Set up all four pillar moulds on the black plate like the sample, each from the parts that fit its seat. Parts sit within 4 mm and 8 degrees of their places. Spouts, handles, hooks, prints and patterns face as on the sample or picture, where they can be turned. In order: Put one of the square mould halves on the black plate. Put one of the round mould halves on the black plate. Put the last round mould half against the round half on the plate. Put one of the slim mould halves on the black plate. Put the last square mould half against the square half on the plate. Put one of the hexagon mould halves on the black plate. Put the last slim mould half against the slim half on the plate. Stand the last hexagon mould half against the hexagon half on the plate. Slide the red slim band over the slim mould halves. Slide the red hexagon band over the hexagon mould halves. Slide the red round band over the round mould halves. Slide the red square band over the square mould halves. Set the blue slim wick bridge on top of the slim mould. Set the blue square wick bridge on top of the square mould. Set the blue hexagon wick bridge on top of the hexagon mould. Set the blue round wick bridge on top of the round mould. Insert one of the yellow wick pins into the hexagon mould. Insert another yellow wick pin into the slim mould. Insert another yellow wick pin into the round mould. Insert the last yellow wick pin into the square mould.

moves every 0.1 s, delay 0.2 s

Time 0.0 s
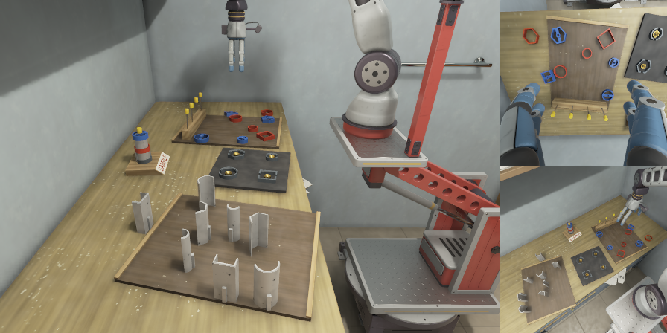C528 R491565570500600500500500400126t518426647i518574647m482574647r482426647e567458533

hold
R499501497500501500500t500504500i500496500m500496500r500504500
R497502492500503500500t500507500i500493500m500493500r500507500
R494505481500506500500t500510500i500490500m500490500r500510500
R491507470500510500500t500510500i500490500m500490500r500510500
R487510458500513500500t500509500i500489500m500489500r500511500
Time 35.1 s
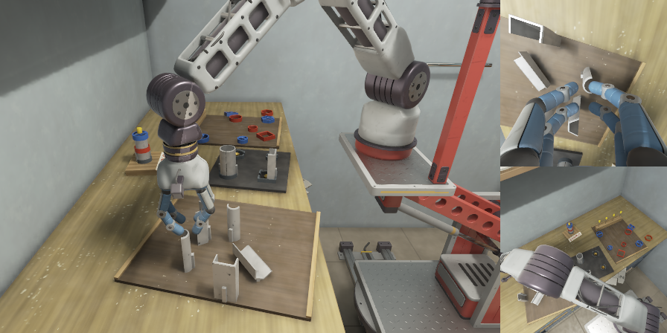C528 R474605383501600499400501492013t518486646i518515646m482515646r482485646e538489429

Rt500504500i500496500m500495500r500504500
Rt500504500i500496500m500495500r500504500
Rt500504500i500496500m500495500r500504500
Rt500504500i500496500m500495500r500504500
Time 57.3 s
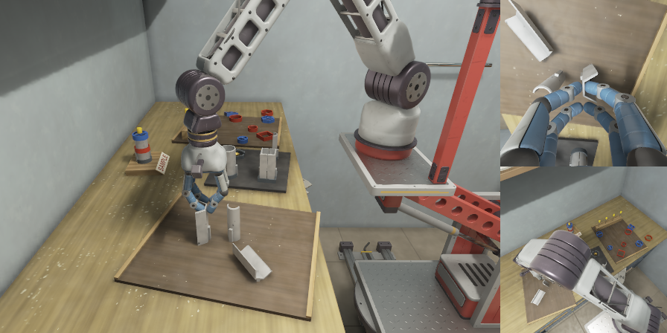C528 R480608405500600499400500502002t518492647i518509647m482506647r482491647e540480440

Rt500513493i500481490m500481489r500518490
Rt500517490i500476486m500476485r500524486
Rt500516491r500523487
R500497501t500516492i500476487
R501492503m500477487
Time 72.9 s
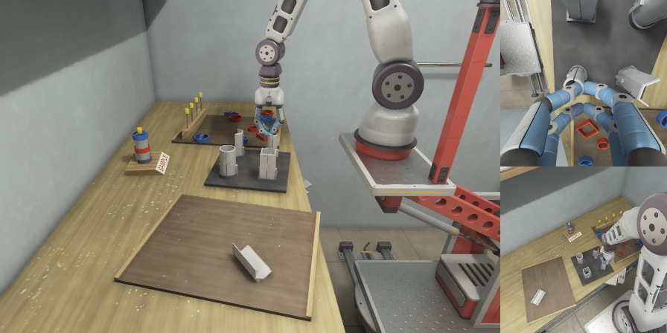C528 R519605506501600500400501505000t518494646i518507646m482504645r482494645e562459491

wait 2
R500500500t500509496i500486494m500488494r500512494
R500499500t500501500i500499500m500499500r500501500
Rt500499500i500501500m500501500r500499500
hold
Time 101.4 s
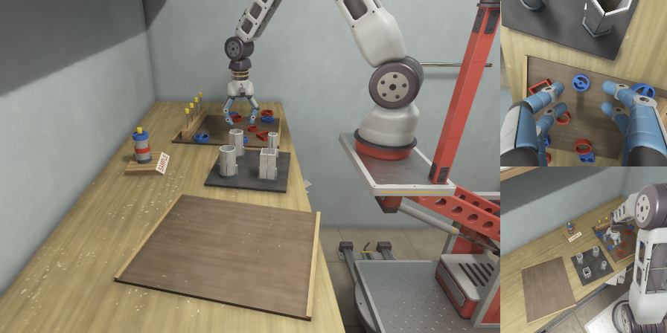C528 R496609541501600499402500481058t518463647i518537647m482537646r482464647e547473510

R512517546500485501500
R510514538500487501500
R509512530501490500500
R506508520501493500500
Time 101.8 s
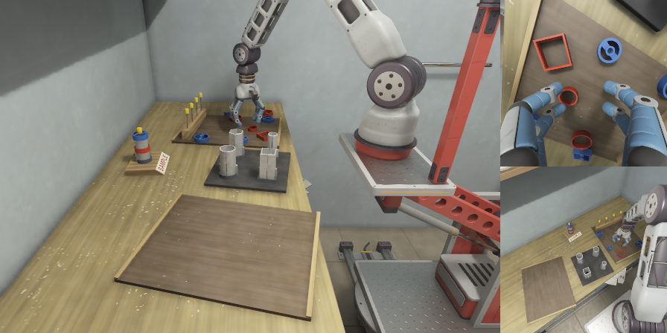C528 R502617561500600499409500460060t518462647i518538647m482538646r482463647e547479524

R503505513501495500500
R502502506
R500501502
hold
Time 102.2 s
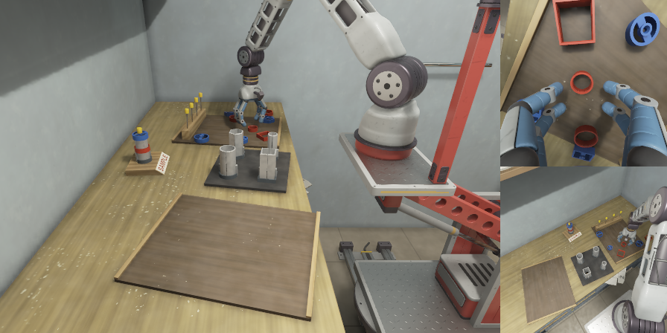C528 R504620570500600500414500450060t518462647i518538647m482538646r482463647e547483530

hold
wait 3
R501506499t500504500i500496500m500497500r500504500
R501512498t500507500i500493500m500493500r500507500
R501515498t500510500i500490500m500490500r500510500
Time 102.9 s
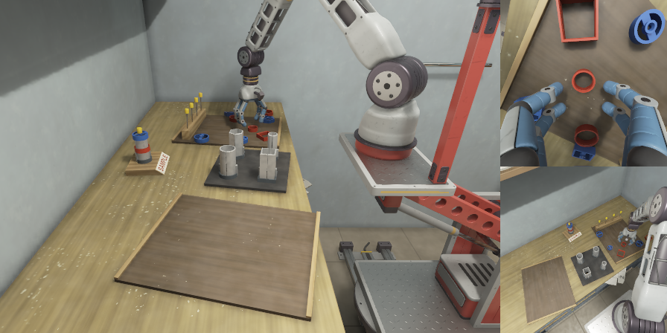C528 R504620571500600500414500449060t518462647i518538647m482538646r482463647e547483530

R500512499t500511500i500488500m500488500r500512500
R500507500t500511500i500488500m500488500r500512500
Rt500503499i500496499m500497499r500504499
Rt500505498i500491497m500493498r500507498
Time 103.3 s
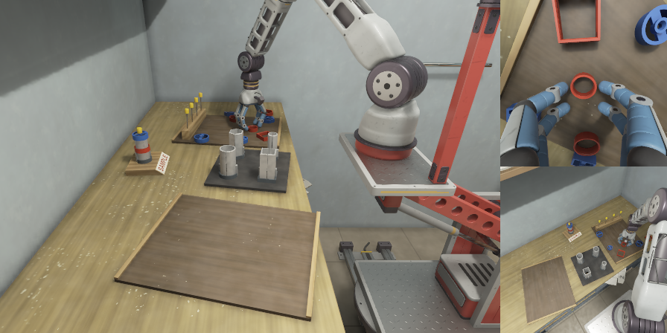C528 R505625570500600500414500449042t518472647i518529647m482529647r482471647e545486532

Rt500509497i500485495m500489496r500511496
Rt500512496i500483494m500487495r500513495
Rt500514496i500482495m500488497r500512496
hold
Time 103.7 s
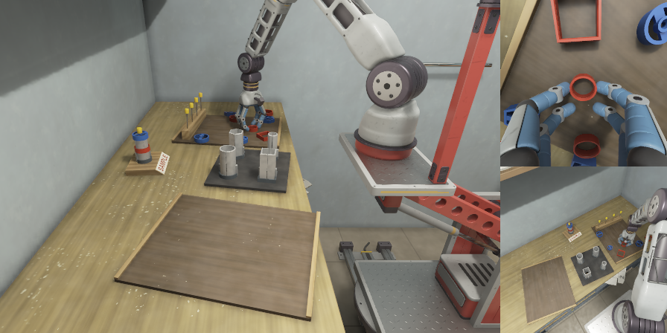C528 R505626570500600500414500449035t518474646i518525646m482520645r482481645e545486532

R500497499m500497500
R500492498i500481494r500501500
R502487492
R505485480
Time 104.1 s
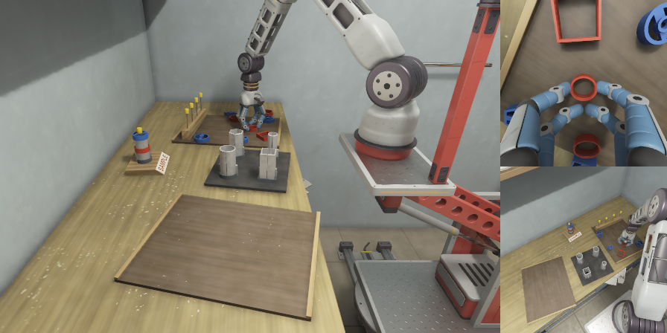C528 R505626570500600500414500449034t518476646i518525647m482509642r482492641e545486532

R508482467
R510480458
R511479453
R512479451
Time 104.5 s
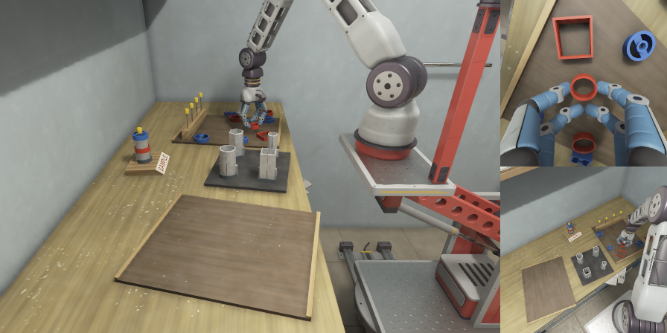C528 R507620563500600500414500449034t518476646i518525647m482509642r482492641e548480526

R512479451
R512479452
R512480451
R512479451
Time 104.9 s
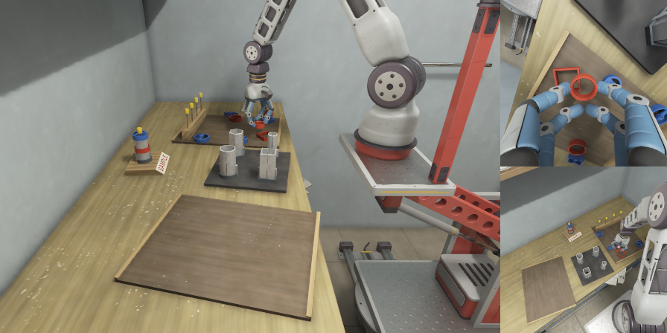C528 R511611544500600501414500449034t518476646i518525647m482509642r482492641e554469512

R512480451
R512481452
R511485456
R509490462
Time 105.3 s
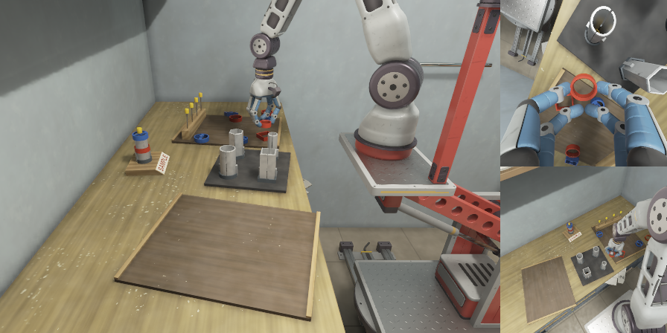C528 R516603524500600501414500449034t518476646i518525647m482509642r482492641e562461499

R507494472
R504497481
R502498490
R501499496499500500500
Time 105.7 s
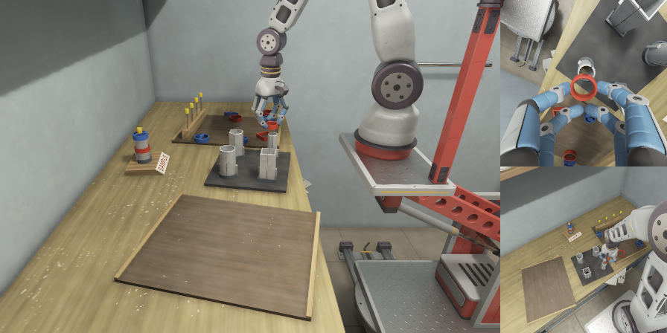C528 R520598508500600501414500449034t518476646i518525647m482509642r482492641e570456490

hold
R500500500
hold
hold
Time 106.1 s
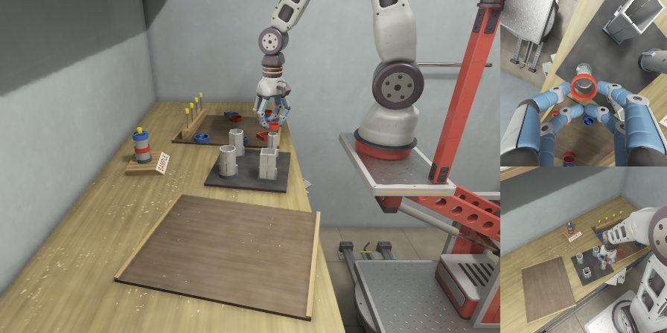C528 R521597506500600500414500449034t518476646i518525647m482509642r482492641e571456488

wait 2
R500505500
R500509499
R500511499
R500510499
R500510500
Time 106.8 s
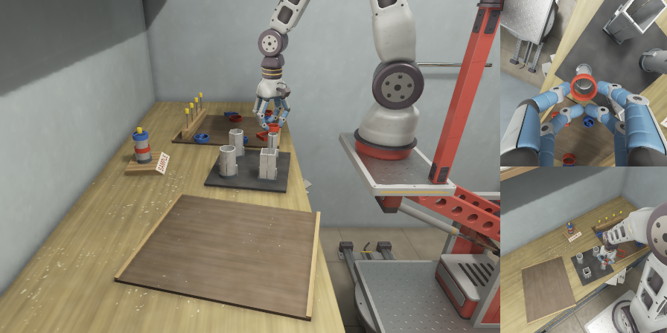C528 R520599505500600500414500449034t518476646i518525647m482509642r482492641e569457489

R500511500
R500515500
R500521500
R500525500
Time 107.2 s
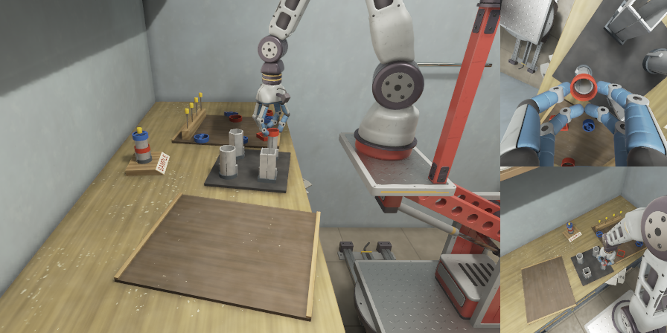C528 R521603505500600500414500449034t518476646i518525646m482509642r482492641e565458490

R500525500
R499521500
R500516500
R500512500
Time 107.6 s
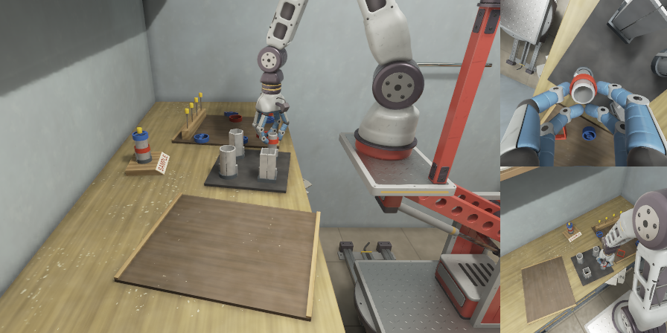C528 R520611505500600500414500449034t518475646i518525646m482509642r482492641e557462493

R500510500
R500507500
hold
hold
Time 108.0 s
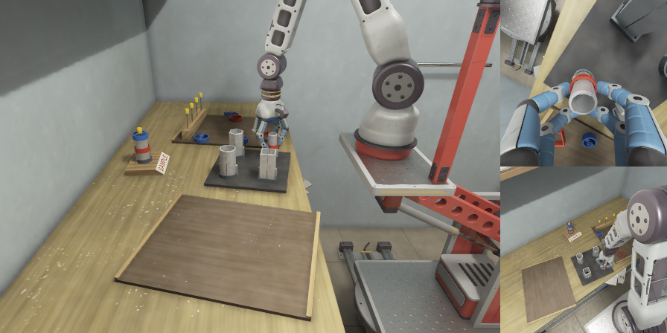C528 R520615505500600500414500449034t518475646i518525646m482509642r482492641e553464494

R500505500t500515496i500479494m500497499r500503499
R500506500t500519493i500474491m500492496r500508496
R500506500t500520493i500473490m500491496r500509496
hold
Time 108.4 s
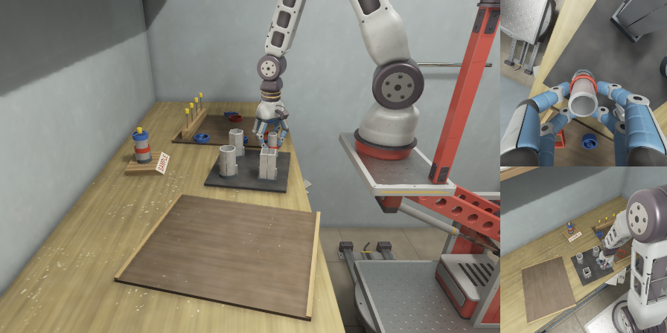C528 R520616505500600500414500449033t518475646i518525646m482509642r482492641e553465494

R500505500
Rr500506497
hold
hold
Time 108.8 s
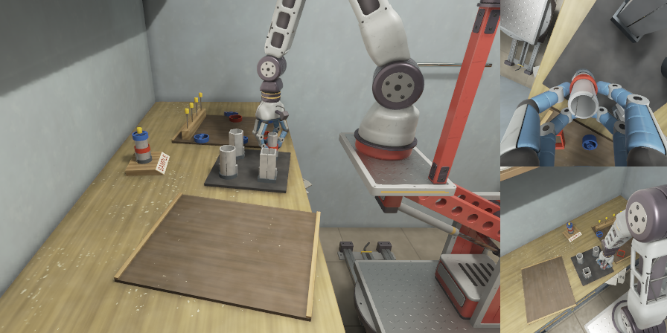C528 R520616505500600499414500449033t518476646i518525646m482507641r482495640e552465495

R500502500t500510497i500485496m500497498r500503498
R500500500t500501500i500499500m500499500r500501500
R500500500t500499500i500501500m500501500r500499500
hold
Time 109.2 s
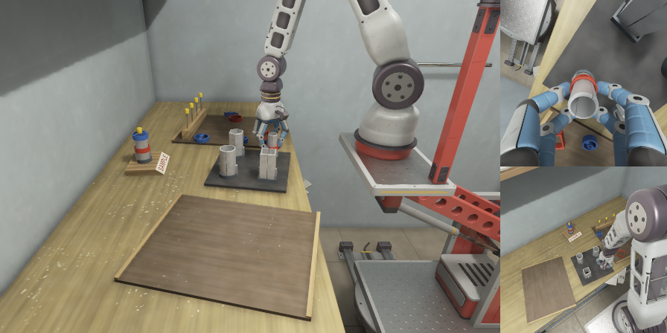C528 R520616505500600499414500449033t518476646i518525646m482507641r482494640e552465495

R500499500t500499500m500501500r500499500
R500496500t500499500i500501500m500501500r500499500
R500490500t500495500i500504500m500505501r500495501
R500484500t500490500i500509500m500517503r500483504
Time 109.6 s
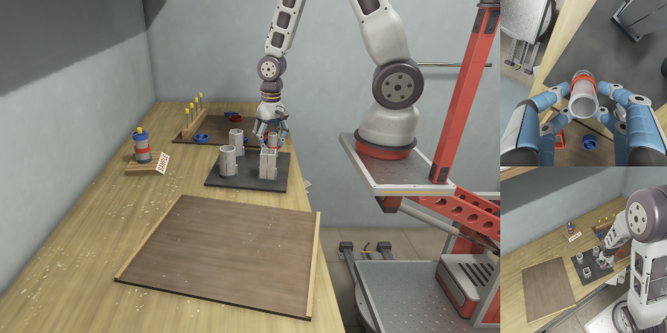C528 R521616505500600500414500449037t518474646i518527646m482508641r482493641e553465494

R500472500t500488500i500512500m500524504r500475505
R500462502t500489500i500511500m500524504r500475504
R500460509t500494500i500507500m500517502r500482502
R500468518t500499500i500502500m500510501r500490501
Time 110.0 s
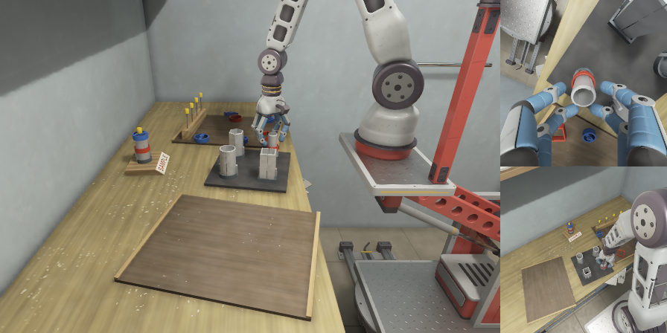C528 R521610505500600500414500449053t518465646i518534646m482521644r482480644e559461492

R501483531i500499500
R501497541500499500500
R501508550r500499500
R501512555r500499500
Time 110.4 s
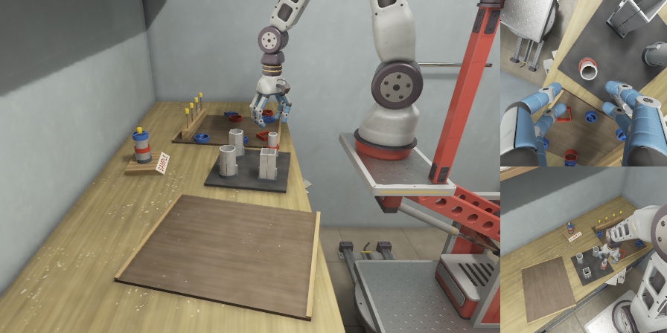C528 R521597512500600500414500449064t518460646i518540646m482538646r482463647e571456491

R502514557501499500500
R502514557
R502514557
R502514558500499499500
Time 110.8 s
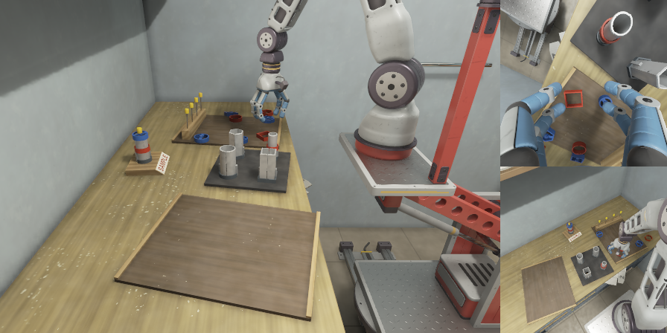C528 R521601533499600499415499448063t518460646i518539646m482538646r482462647e566460503

R502513557
R501513557501499500500
R501513557
R501514557501499500500
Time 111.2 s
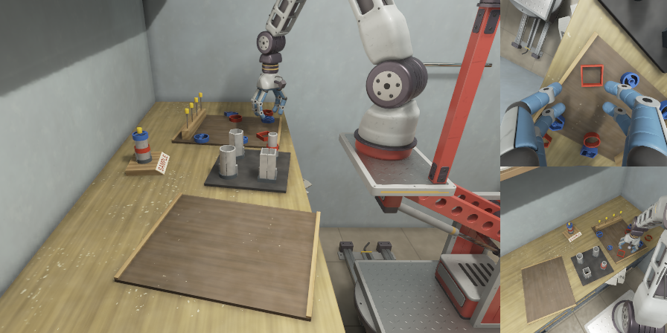C528 R522606556500600499415500447063t518460646i518539646m482538646r482462647e562467518

R502514557
R502514557
R502513557501499500500
R501513557
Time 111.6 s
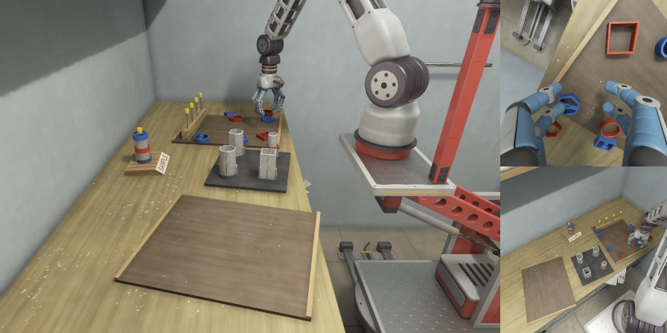C528 R522612579500600499416500446063t518460646i518539646m482538646r482462647e560476532

R501514557500499500500
R502515555
R502514548
R501511539
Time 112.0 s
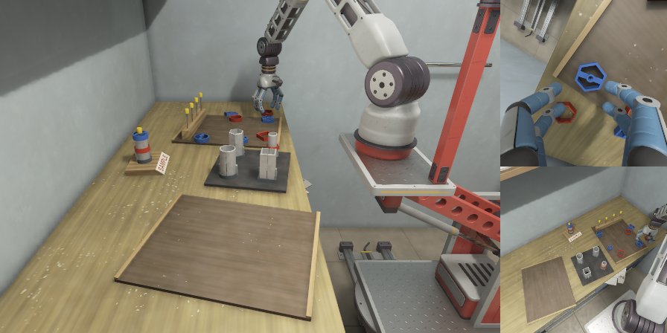C528 R523617603500600499417500445063t518460646i518539646m482538646r482462647e559488546

R500508527501499500500
R501506517
R500503508
hold
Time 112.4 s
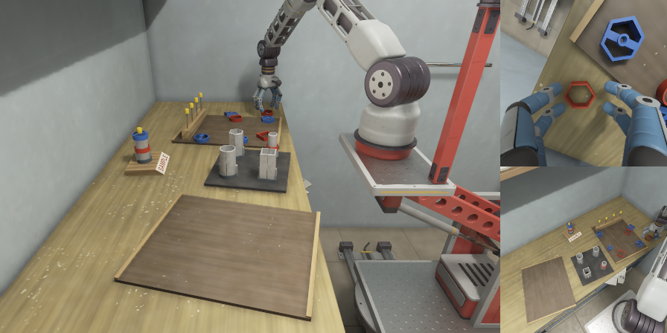C528 R524622619500600499417500444063t518460646i518539646m482538646r482462647e559499555

hold
hold
hold
hold
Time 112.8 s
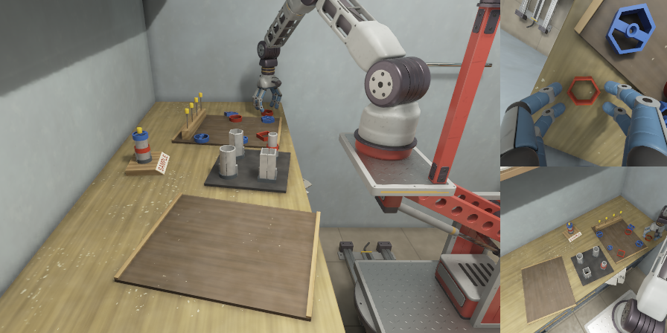C528 R524623621500600500417500444063t518460646i518539646m482538646r482462647e559501556

hold
R500506500t500503500i500497500m500497500r500503500
R501512501t500507500i500493500m500493500r500507500
R501515501t500510500i500490500m500490500r500510500
R500512500t500511500i500488500m500488500r500512500
Rt500511500i500488500m500488500r500512500
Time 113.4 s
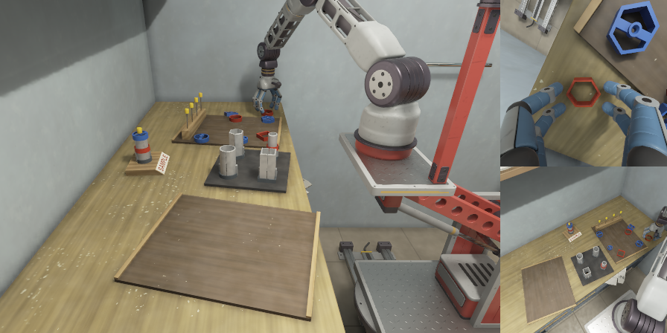C528 R524625621500600500417500444058t518463646i518537646m482536646r482464647e559502557

Rt500501500i500498500m500498500r500502500
Rt500504499i500494498m500494498r500507498
R500501500t500508497i500487496m500487496r500513496
Rt500511497i500484495m500484495r500517495
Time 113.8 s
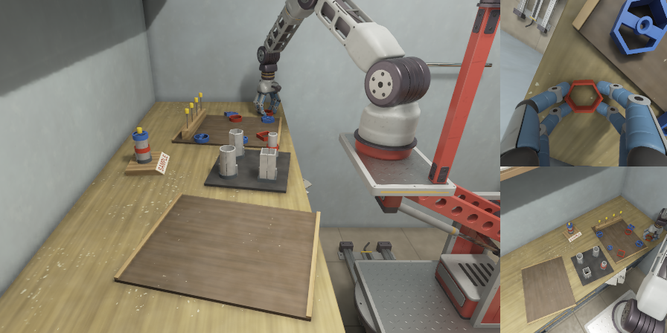C528 R524628621500600500417500444039t518473647i518527647m482527647r482473647e558504558

Ri500485496
hold
hold
R500495498
R499489494
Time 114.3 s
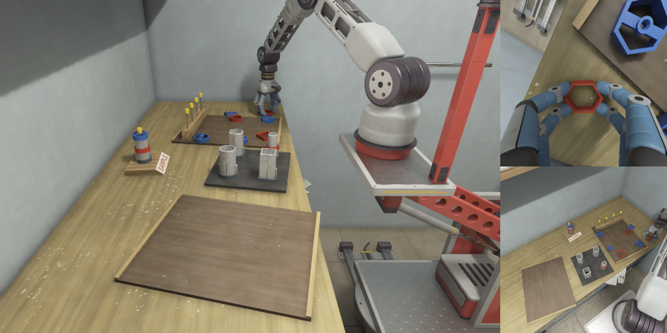C528 R524628621500600500417500444036t519474646i518526646m482525646r482474646e558504558

R495481483500501500500
R492477471500502500500
R490477462500503500500
R489480457500503500500
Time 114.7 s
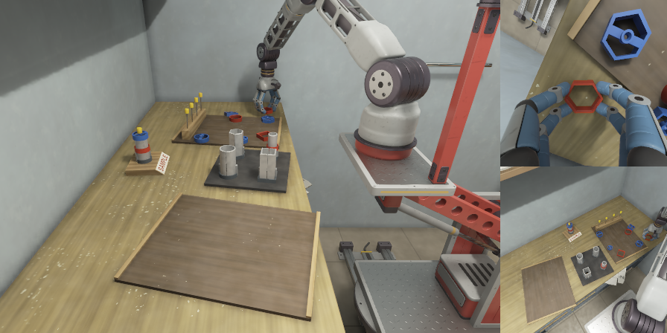C528 R522623617500600500417500445036t519474646i518526646m482525646r482474646e558500556

R487484452
R485487448500503500500
R485489446499503500500
R485488445499503500500
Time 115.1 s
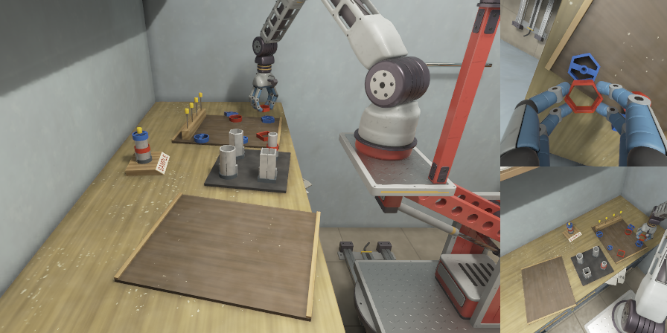C528 R518615599500600500415500447036t519474646i518526646m482525646r482474646e557488544

R485488445499503500500
R485489445500503500500
R485489446500503500500
R485488446499503500500
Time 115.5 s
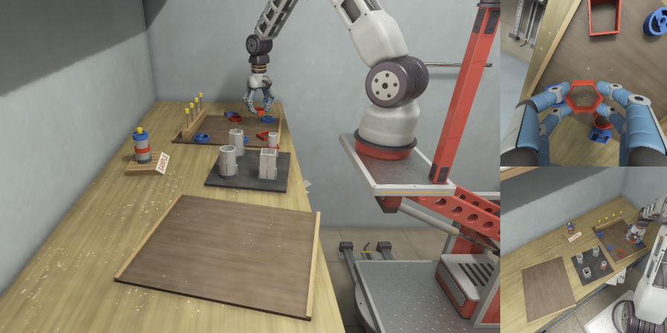C528 R512611576500600500412500452036t519474646i518526646m482525646r482474646e555479531

R485488446499503500500
R485489445499503500500
R485489445500503500500
R485489446500503500500
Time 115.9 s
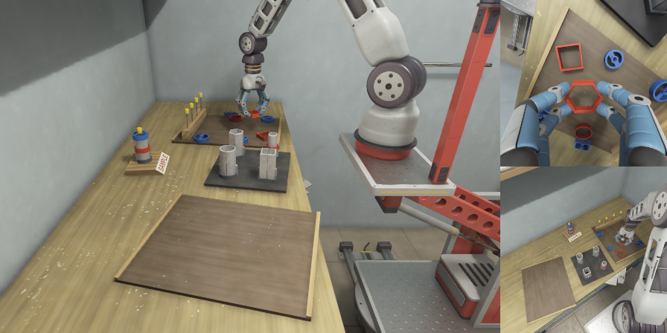C528 R506606555500600500411500455036t519474646i518526646m482525646r482474646e554472518

R486488446499503500500
R486489446499503500500
R485490446499503500500
R485491447499503500500
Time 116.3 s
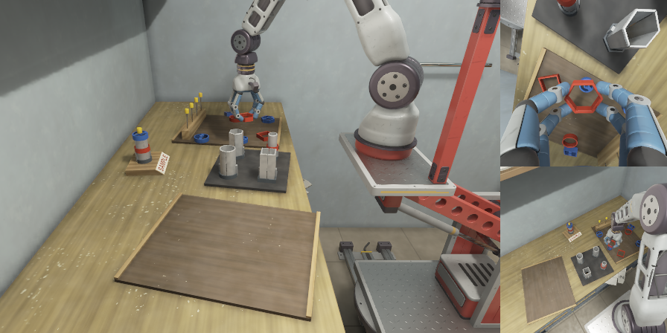C528 R500602533500600500409500459036t519474646i518526646m482525646r482474646e554467505

R487492454
R490494462500502501500
R493497474500502500500
R496498483
